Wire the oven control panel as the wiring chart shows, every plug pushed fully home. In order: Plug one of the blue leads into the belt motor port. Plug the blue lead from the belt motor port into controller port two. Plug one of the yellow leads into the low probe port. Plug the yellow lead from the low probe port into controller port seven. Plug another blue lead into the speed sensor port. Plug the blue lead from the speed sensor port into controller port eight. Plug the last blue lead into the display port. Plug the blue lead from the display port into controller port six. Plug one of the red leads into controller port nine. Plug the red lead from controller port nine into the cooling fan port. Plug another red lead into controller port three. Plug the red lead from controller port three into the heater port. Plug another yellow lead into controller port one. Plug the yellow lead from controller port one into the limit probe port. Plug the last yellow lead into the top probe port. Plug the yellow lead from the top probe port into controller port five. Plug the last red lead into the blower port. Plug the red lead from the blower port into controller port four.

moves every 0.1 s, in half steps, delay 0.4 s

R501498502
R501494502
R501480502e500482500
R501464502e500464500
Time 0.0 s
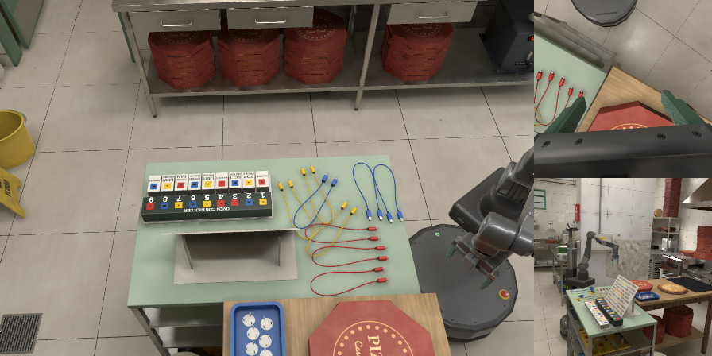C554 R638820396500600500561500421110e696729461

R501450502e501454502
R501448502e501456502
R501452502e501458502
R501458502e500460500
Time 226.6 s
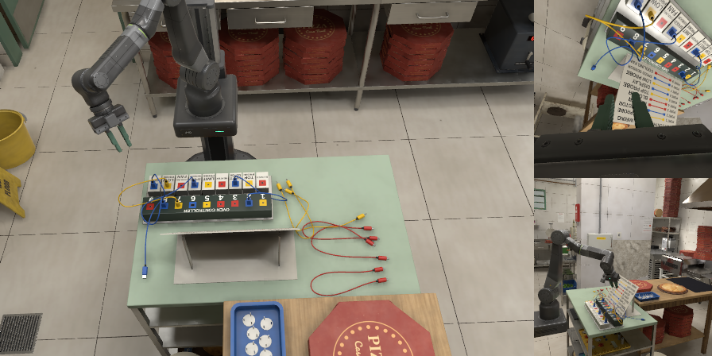C554 R382797490534584457581497559025e417713582

R504514422516560468500
R504524426517560465500
R504532434517560465500
R506538441518560467500
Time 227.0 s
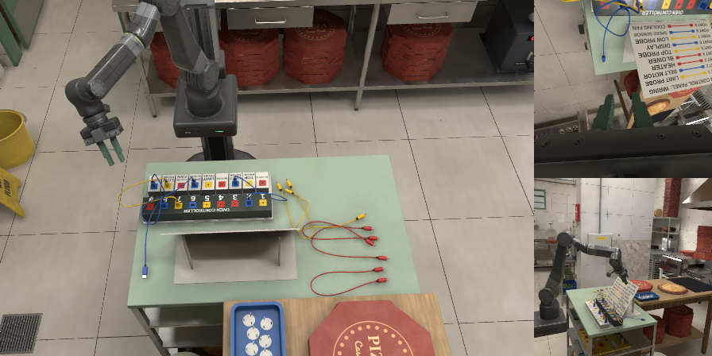C554 R381792470531581451595472515025e414715573

R507544448518560467500
R508548454516558468500
R509552458516558468500
R510552465516560468500
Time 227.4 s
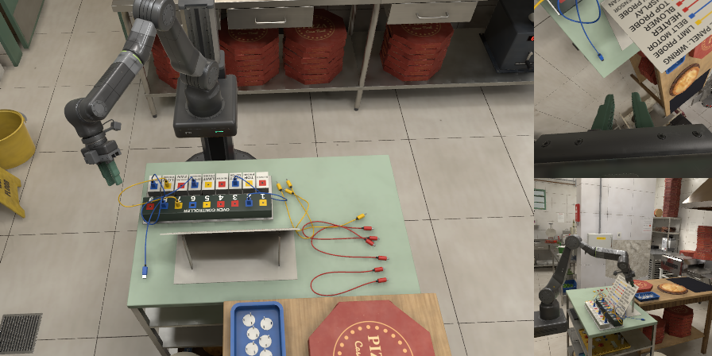C554 R381798454529580448581450469025e411720561

R509554467516560468500
R509556472516560468500
R510558474514560467500
R511560475514562467500
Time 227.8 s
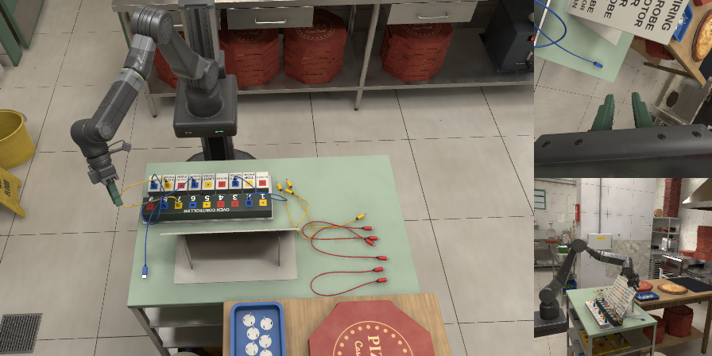C554 R383809444526580447546441433025e410725552

R510558476512562468500
R511560478510562469500
R510562481510562469500
R511562482507562468500
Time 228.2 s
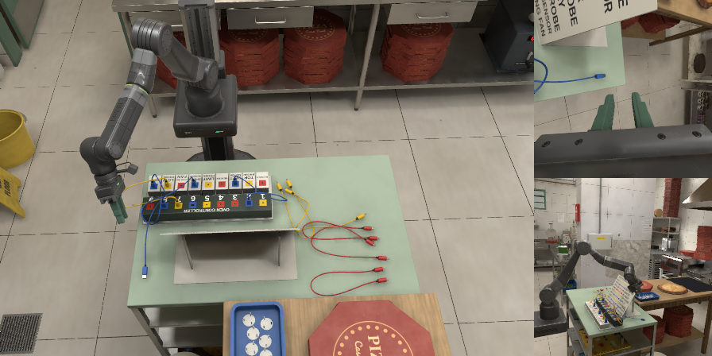C554 R385822437522581445497444417025e410730544

R511562482506562469500
R510562485505562468500
R510562485503560469500
R508560486499558470500
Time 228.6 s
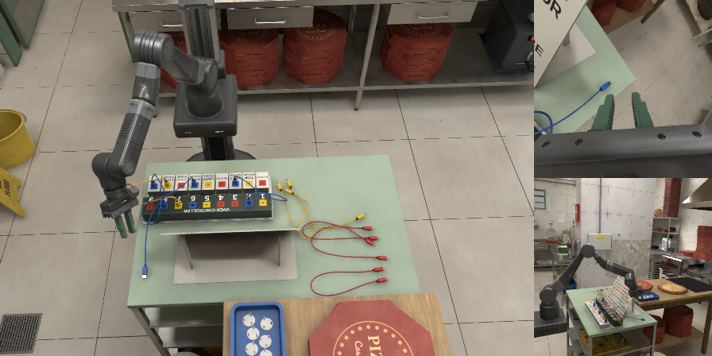C554 R387836432515581443448458426025e411735536

R507556489498554471500
R507552492497548474500
R505548493496542477500
R506544494497536479500
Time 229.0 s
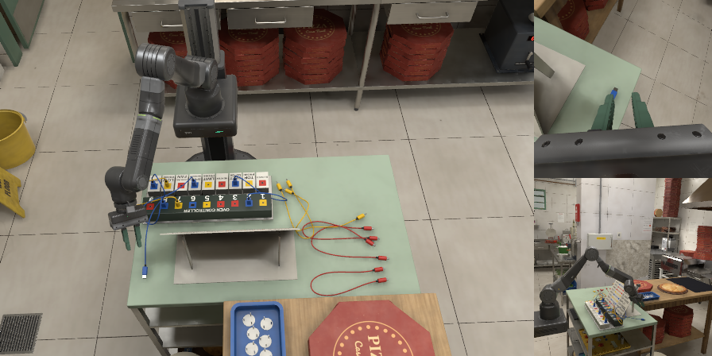C554 R388849428508580440413476457025e413741529

R507546496500526484500
R506542499502516492500
R503524501
R501506502
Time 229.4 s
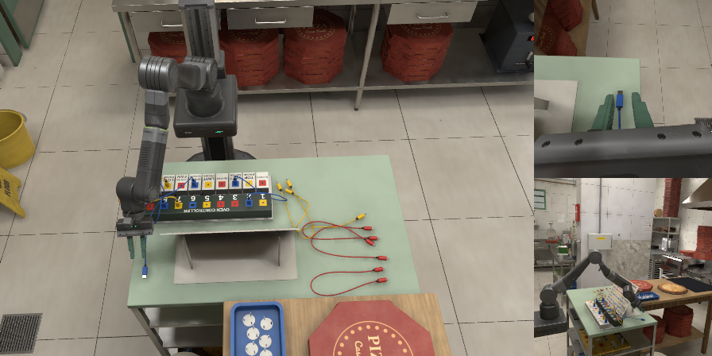C554 R389861425501578437401494491025e414747523

R499498503
hold
R501502502
R502512496507500501500
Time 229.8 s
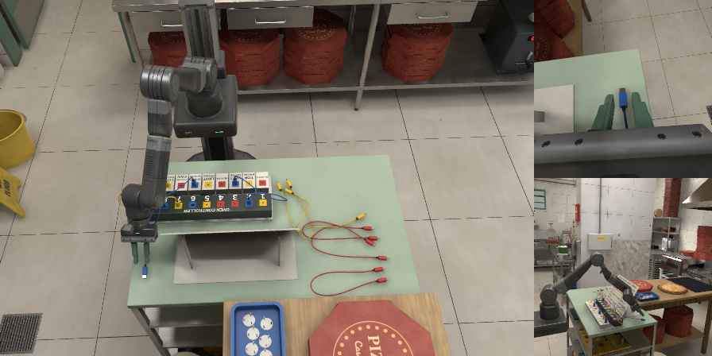C554 R390868425499578438400500501025e415752519

R503524494513498499500
R505532493516498500500
R504536495513498499500
R503530498507500501500
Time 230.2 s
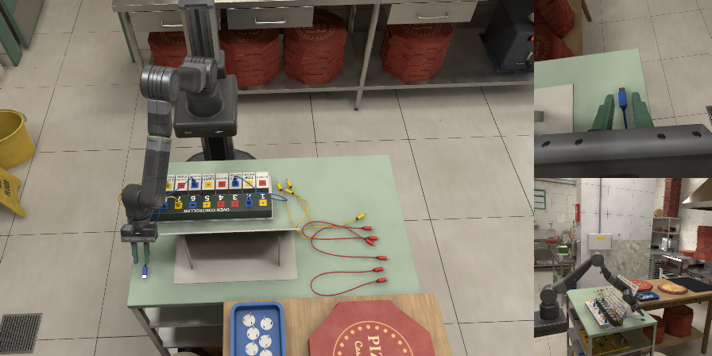C554 R390869425499578438400500501025e415752518

R501524502503500501500
R502516503
R501512502
hold
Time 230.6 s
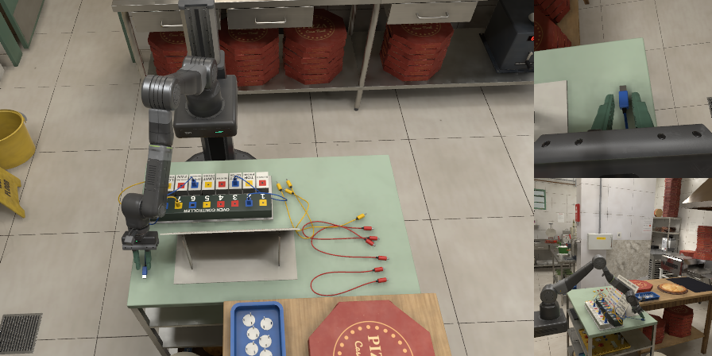C554 R391876423501585447400500499025e416758514

hold
R501496502500500500475
hold
R501498502
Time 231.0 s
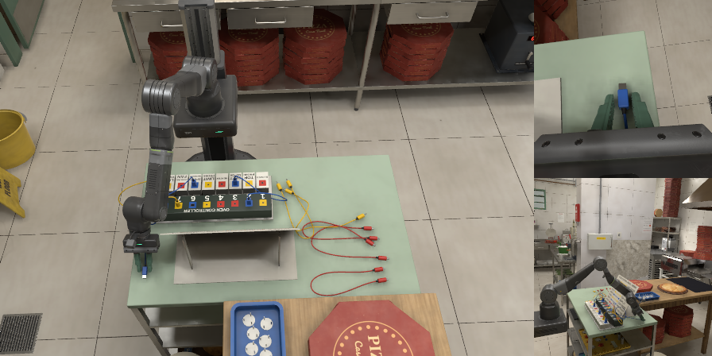C554 R391880423500585447400500499025e416761512

hold
hold
hold
hold
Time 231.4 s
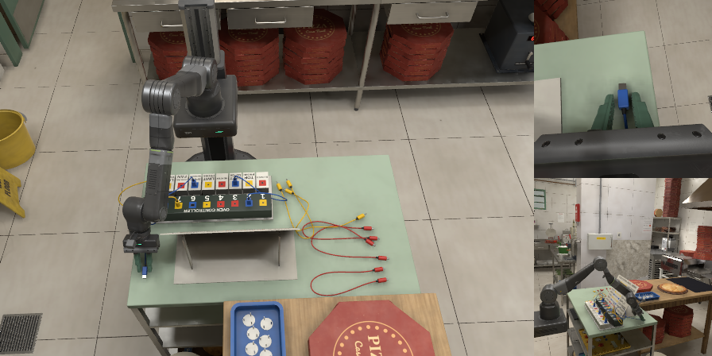C554 R391880423500585447400500499024e416761512

hold
R498474501497496502500
R497450499491490505500
R494430497485482511500
R491424496483476514500
R488412495480472521500
